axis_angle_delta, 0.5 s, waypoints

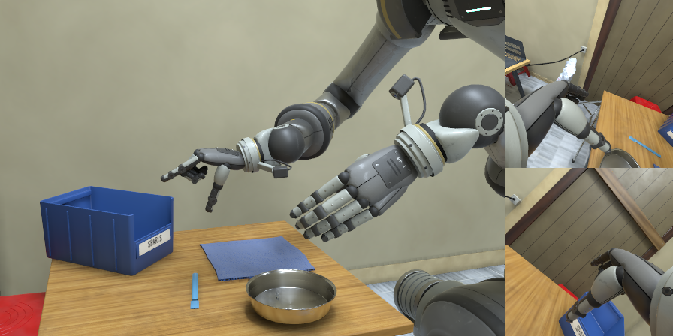R 646 -252 730, 62 -7 -78, 78 1 62, 61, tips 13 -11 103, 13 89 104, 5 37 63, -8 33 56, -18 33 50. L 535 57 787, 37 -71 -59, -82 -55 15, 81, tips 13 10 103, 18 -89 104, 3 -89 105, -11 -90 102, -24 -88 86. Camera 800 595 952, -30 -93 -20, -95 31 0

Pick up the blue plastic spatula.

right position: -0.8 0.7 -2.8; rotation: 0.55 0.38 -0.74 11.9; gripper: 6.1; thumb: 0.0 0.0 0.0; index: 0.0 0.0 0.0; middle: 0.0 0.0 0.1; ring: -0.1 0.0 0.1; little: 0.0 0.0 0.0
left position: 0.0 0.0 0.0
